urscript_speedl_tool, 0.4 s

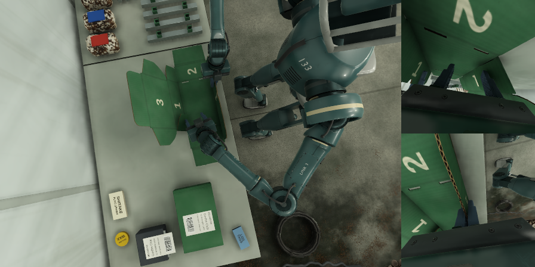R 58 960 363, -2 96 -27, 98 8 21, 3. L -24 961 204, -29 73 62, -91 -1 -42, 62. Base. Camera 1822, 0 99 14, 100 0 0

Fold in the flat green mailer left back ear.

speedl(in_tool([0.000, 0.000, 0.000, 0.00, 0.00, 0.00]), a=5) # right
rq_move(255) # right
speedl(in_tool([-0.014, 0.005, 0.039, -0.18, 0.03, -0.20]), a=5) # left
rq_move(111) # left
set_base([0.000, 0.000, 0.000])
